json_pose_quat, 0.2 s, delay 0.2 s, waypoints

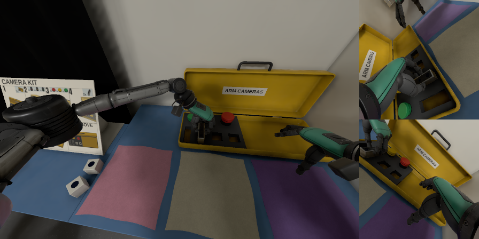R 438 -287 868, 21 5 -98, 96 15 21, 96, tips 15 -12 123, 21 106 124, 4 106 125, -13 107 122, -28 104 102. L 538 -21 821, 1 1 -100, 1 100 1, 21, tips 15 -29 124, 24 -64 125, 6 -64 125, -10 -43 56, -22 -42 51. Base. Head 8 30. Camera 191 13 1207, 72 12 -69, 14 -99 -3
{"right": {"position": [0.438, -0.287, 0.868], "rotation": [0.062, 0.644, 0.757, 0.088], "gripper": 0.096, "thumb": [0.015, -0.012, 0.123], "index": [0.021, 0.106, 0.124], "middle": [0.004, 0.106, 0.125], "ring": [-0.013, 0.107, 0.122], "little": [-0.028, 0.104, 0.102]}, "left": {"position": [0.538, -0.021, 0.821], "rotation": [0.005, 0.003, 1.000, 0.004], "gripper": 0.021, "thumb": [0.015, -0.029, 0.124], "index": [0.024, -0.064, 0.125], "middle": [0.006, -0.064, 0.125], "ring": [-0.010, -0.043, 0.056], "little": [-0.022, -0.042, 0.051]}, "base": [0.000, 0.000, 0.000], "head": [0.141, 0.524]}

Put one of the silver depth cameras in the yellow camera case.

{"right": {"rotation": [0.063, 0.644, 0.757, 0.088]}, "left": {"position": [0.538, -0.021, 0.808], "rotation": [-0.002, 0.006, 1.000, 0.006], "gripper": 0.006, "thumb": [0.017, -0.049, 0.117], "index": [0.022, -0.054, 0.122], "middle": [0.005, -0.054, 0.121], "ring": [-0.011, -0.042, 0.056], "little": [-0.021, -0.042, 0.051]}, "head": [0.140, 0.525]}
